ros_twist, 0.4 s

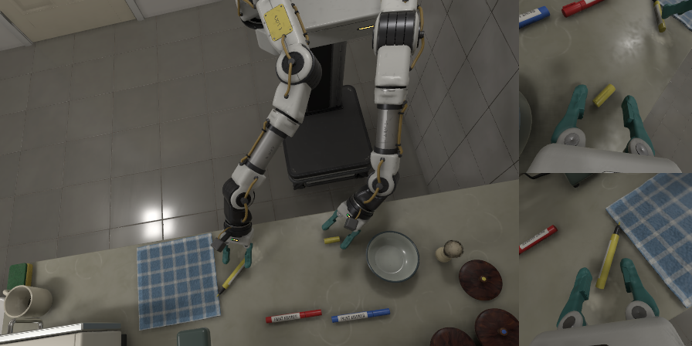R 677 -359 44, 66 -24 -71, -32 -95 2, 42. L 652 -98 32, 40 -62 -67, -84 -54 0, 50. Camera 854 -178 992, -39 -9 -92, 13 98 -15

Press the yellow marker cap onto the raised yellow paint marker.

right_twist: {linear: {x: 0.075, y: -0.050, z: -0.042}, angular: {x: -0.02, y: -0.11, z: -0.37}}
right_gripper: {position: 0.042}
left_twist: {linear: {x: 0.009, y: -0.016, z: -0.027}, angular: {x: 0.00, y: 0.00, z: 0.00}}
left_gripper: {position: 0.050}
